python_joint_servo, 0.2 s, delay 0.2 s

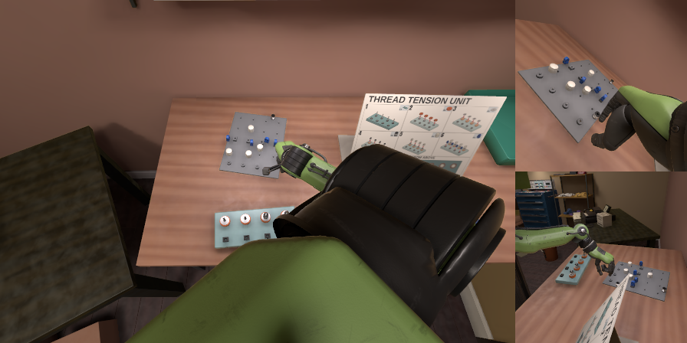R joints -22 33 110 -62 53, 358 -366 71, -2 -3 -100, 83 -56 0, 14, tips 15 26 124, 15 67 125, 6 43 74, -10 40 66. Torso joints 849. Base. Head -40 62. Camera 99 -42 785, 36 -30 -88, -64 -77 0
arm.servo_j([-0.391, 0.572, 1.925, -1.073, 0.928])
arm.gripper.move(0.014)
arm.move_thumb(0.015, 0.026, 0.124)
arm.move_index(0.015, 0.067, 0.125)
arm.move_middle(0.006, 0.043, 0.074)
arm.move_ring(-0.010, 0.040, 0.066)
torso.move(0.849)
base.move(0.000, 0.000, 0.000)
head.move(-0.698, 1.082)

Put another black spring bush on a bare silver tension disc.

arm.servo_j([-0.263, 0.552, 1.766, -1.069, 0.988])
arm.move_middle(0.007, 0.044, 0.073)
head.move(-0.697, 1.082)
